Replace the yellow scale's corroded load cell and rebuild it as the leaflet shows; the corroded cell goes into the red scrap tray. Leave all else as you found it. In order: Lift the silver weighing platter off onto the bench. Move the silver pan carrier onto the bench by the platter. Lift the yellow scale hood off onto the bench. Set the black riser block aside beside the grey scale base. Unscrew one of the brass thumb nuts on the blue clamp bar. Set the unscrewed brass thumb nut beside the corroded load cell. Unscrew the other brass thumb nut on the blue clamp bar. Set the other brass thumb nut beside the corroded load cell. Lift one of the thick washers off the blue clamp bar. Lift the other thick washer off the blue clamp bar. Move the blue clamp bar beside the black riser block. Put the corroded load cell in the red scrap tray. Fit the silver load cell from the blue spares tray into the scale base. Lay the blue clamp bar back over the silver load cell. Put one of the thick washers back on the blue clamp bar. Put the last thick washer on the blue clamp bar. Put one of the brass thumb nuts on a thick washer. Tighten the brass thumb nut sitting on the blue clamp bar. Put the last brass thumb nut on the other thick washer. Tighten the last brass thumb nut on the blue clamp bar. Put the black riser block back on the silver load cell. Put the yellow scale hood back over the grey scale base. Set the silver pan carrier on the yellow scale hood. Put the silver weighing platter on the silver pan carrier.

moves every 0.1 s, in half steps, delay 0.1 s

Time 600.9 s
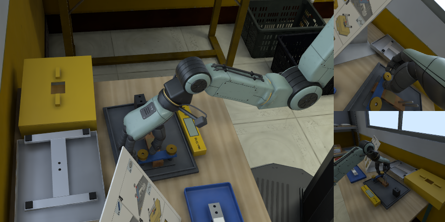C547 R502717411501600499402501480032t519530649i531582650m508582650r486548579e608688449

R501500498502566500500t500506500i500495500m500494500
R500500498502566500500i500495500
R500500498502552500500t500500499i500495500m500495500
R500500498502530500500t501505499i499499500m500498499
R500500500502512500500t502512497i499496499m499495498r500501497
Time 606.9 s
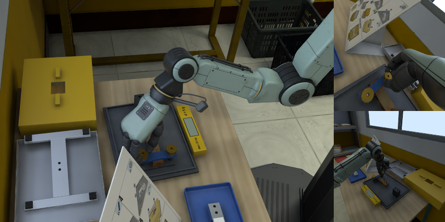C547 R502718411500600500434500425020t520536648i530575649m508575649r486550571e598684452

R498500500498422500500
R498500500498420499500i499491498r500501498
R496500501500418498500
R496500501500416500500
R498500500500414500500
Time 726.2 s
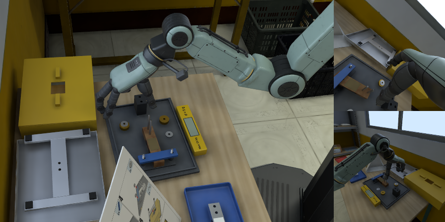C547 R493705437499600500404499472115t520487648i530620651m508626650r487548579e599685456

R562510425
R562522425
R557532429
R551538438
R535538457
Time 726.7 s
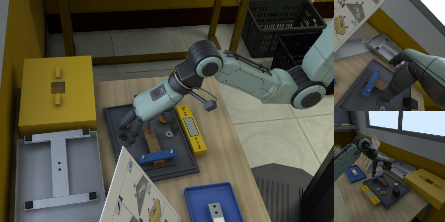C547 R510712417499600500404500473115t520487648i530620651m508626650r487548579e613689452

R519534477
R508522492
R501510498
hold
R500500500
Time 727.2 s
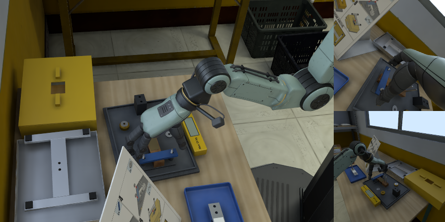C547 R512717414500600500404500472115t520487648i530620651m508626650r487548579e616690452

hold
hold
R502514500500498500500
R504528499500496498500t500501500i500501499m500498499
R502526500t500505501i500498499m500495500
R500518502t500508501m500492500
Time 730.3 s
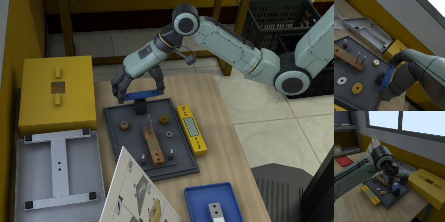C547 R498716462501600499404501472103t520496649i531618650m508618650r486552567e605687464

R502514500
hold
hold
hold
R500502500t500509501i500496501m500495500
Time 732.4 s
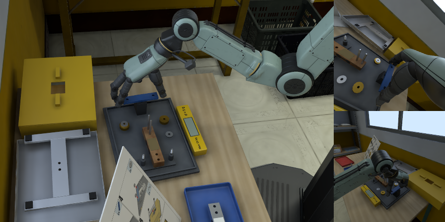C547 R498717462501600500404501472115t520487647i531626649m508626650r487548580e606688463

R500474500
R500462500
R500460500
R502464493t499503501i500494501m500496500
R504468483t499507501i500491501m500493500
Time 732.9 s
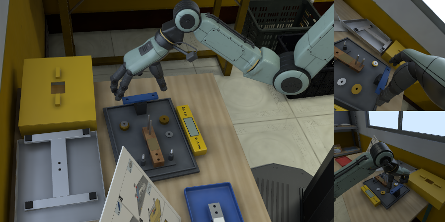C547 R498708462500600500404500472115t520487648i531624650m508625650r487548580e603687464

R508472465t500510501i500489500m500490500
R514474447t500511500i500490500m500490500
R519476436t500510500i500490500m500489500
R520480431t500510500i500490500m500489500
R521484427t500511500i500489500m500489500
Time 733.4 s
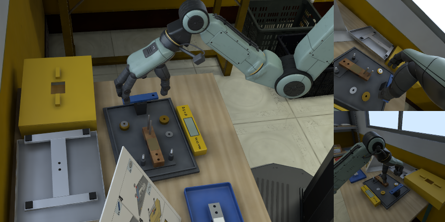C547 R502701447500600500404500472085t520503649i530606650m508608650r487548580e604687459

R523490426500498500500t500511500i500489500m500489500
R521496427t500511500i500489500m500489500
R521500425t500510500i500489500m500489500
R518504432t500510500i500490500m500489500
R515510445t500509500i500495500m500495500
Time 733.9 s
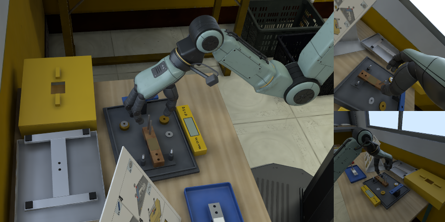C547 R508700427500600500404500471051t520520649i530589650m508591650r487548580e608688453

R513516460t500503500i500496500m500495500
R509520477t500503500m500497500
R504516491t500499500i500499500m501500500
Rt500505499i500497499m500498499r500500499
Rt500501500i501500500m500499500r500501500
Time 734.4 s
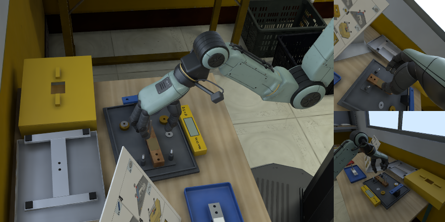C547 R510704421500600500404500471042t520525649i530585650m508587650r487548580e610689452

R500500500t500502500i500499500m500499500r500501500
Rt500507499i500497500m500497500r500500498
Rt500501500i500501500m500499500r500499500
hold
hold
R500518498m500501500
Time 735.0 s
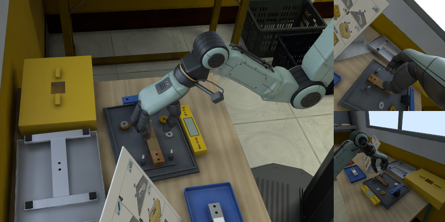C547 R510704421500600500404500471037t519528648i531585650m508584650r487548579e610689452

R500540498
R500552500
R500558500
R498560500
R500556500t500501500i500498500m500499500
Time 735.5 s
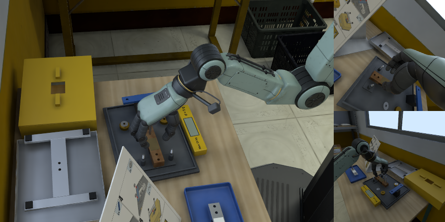C547 R510717420501600500404501471039t519527648i531585650m508585650r487548579e615690454

R502544500t500505500i500495500m500495500
R502528500t500508500i500492500m500492500
R500514500t500510500i500490500m500490500
Rt500502500i500499500m500499500
Rt501515496i499495498m500496498r500501498
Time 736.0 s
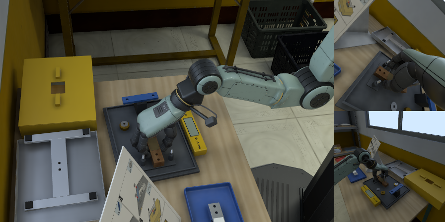C547 R510725420500600500404500471026t519532649i531578650m508578650r487548579e618690454

Rt503529489i498488495m499490494r500500496
Rt504535486i497483494m499485493
Rt504533487r500500496
Rt504534487i498481495m499483494r500500497
Ri498481494r500500497
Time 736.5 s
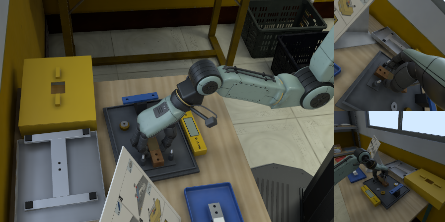C547 R510725420500600500404500471024t519535648i530578649m508578649r487548574e618690454

R500496500r500501497
R500478500r500501497
R500456500
R500442500r500501497
R501440498
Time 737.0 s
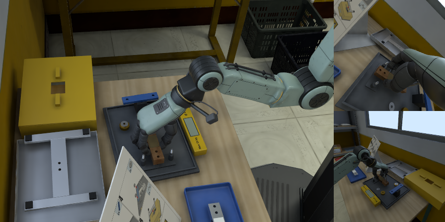C547 R510719420500600500404500471023t519535648i531578650m508578650r487549570e616690454

R508450482
R517464461r500502499
R530472437
R539474416
R544480409
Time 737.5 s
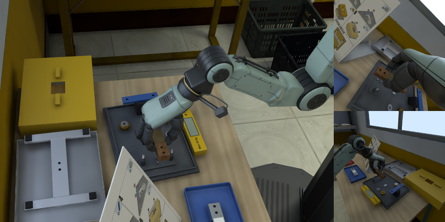C547 R515708410500600500404500471023t519535648i531578650m508578650r487552568e614689450

R545484407500500500500
R545488407
R545490407
R545492405
R545494405
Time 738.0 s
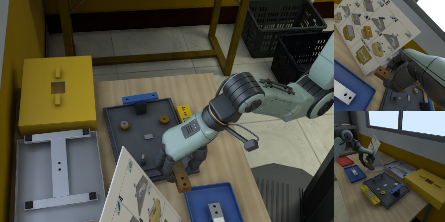C547 R528705383500600500404500472023t519535648i531578650m508578650r487552568e615688441

R545494407
R545498407
R545498405
R545498407
R545500407
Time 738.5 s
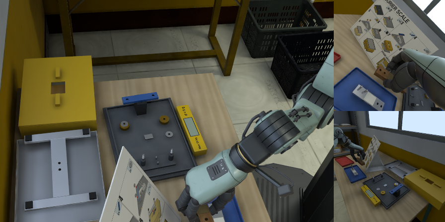C547 R540704357500600500404500472023t519535648i531578650m508578650r487552568e615685429

R545502407
R545504407
R545506407
R545508407
R545508407
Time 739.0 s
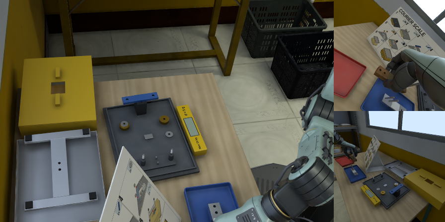C547 R553706330500600500404500472023t519535648i531578650m508578650r487552568e615679413

R545512407
R544516409
R544522411
R542526412
R536534421
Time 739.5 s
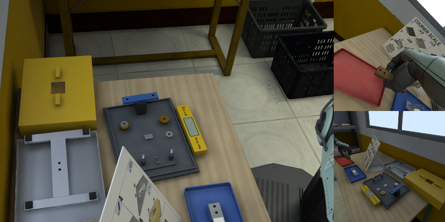C547 R565711304500600501404501471023t519535648i531578650m508578650r487552568e618668396

R532540435
R523542457
R511538477
R502524493
hold
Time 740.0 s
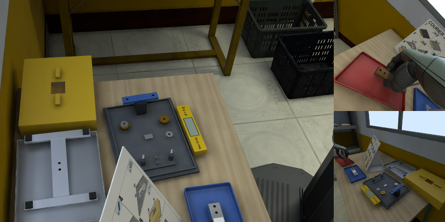C547 R572722291500600501404500471023t519535648i531578650m508578650r487552568e619661387

R499498502
hold
R500498500
Rm500483492
hold
hold
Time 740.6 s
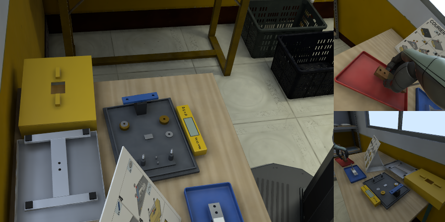C547 R572723291500600500404500471023t519535648i531578650m508578650r487552568e619661388

hold
R500516500502500501500
R500534498504500501500
R501532498504500501500
R500520500
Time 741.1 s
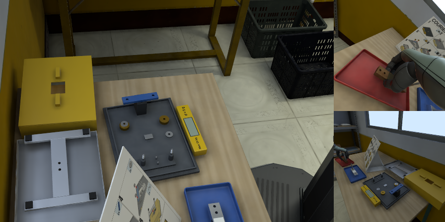C547 R572727291500600502404500471023t519535648i531578650m509578650r487552568e619659385

R500508502
hold
hold
R500500500
Rt503526491i498487496m499487495
Rt501509498i499495499m500495499
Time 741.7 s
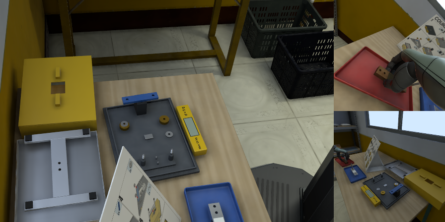C547 R572729291499600502404500471025t519534648i531578650m509578650r487552568e619659385

Rt500499500i500501500m500501500
R500502500
Ri500501500
Rt500500499i500501500m500501500
Rt500498500i500503500m500503500
Rt500496500i500504500m500504500
Ri500503500
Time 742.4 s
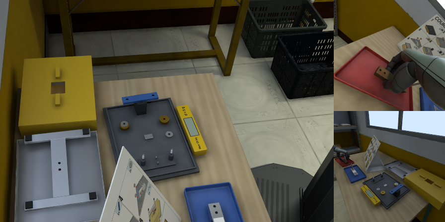C547 R572730291499600502404500471032t519531648i531582650m509582650r487552568e619659385

Ri500501500m500501500r500498503
R500494500r500499506
R500470500r500499506
R500446500t500501500m499500500r500499507
R499442504r500498505
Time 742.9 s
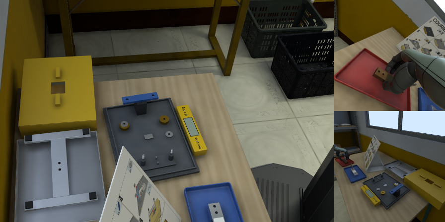C547 R572723290499600502404500471035t519529648i531583650m509583650r487550575e619660386

R497448513t500499500i500502500m500502500r500498505
R492454533m500502500
R486458553500502500500
R482464570
R477470584501502498500
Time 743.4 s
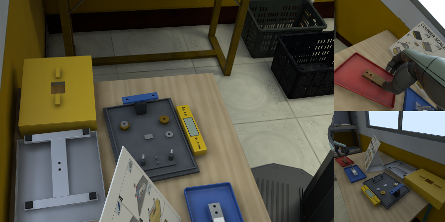C547 R569710301499600501404500472038t519528648i531585650m508585650r487548580e619668395

R475474592501504498500
R474478597500504500500
R473482601500504500500
R472484606502504500500
R470486606502504500500
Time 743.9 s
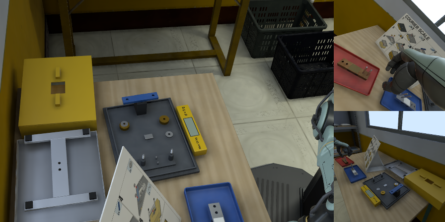C547 R562704329500600500403500475038t519528648i531585650m508585650r487548580e619680414

R470490606502504500500
R472496606502504500500
R472500606502504500500
R472506604502504500500
R474514597502504500500
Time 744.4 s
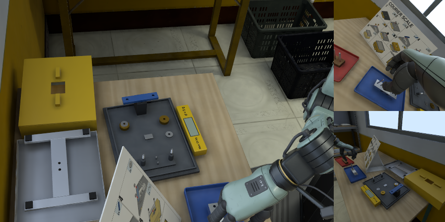C547 R554703358500600500402500478038t519528648i531585650m508585650r487548580e621688433

R480520577
R487526546500502500500
R493522522
R500512508
hold
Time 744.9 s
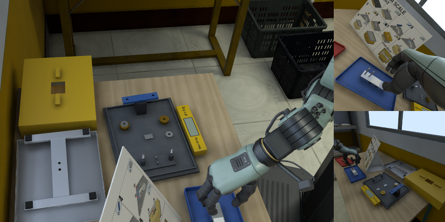C547 R551708370500600500402500480038t519528648i531585650m508585650r487548580e624690442

R500500500
hold
hold
R500520500
R500540502
R500552502
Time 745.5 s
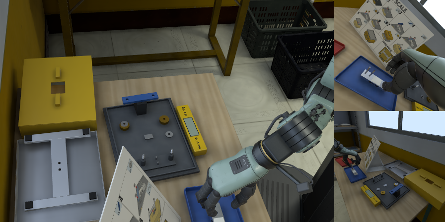C547 R551712370500600500402500480038t519528648i531585650m508585650r487548580e625691444

R500558502500502502500
R500560502
R500558502500500500500t501501500i500498500m500498500
R500544500t501504500i500495500m500495500
R500528500t500508500i500492500m500492500
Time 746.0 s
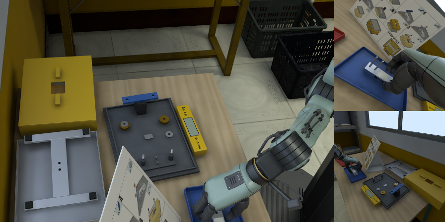C547 R551728370500600501402501481035t519529648i531583650m508583650r487548580e628691448

R500514500t500510500i500490500m500490500
Rt500500501i500495500m500495500
Rt501505499i499497499m500498499
Rt502520494i498492497m499492496r500501497
Rt504534487i498485494m499486493r500500496
Rt504536486i498483494m499484493
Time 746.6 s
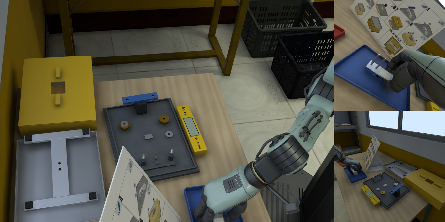C547 R551729370500600501402500480025t519533649i530577650m508577650r487549578e629691448

Rt504536486i498481494m499482493r500500497
Rm499482492r500500497
Rr500500497
Rr500501497
R500490500r500501497
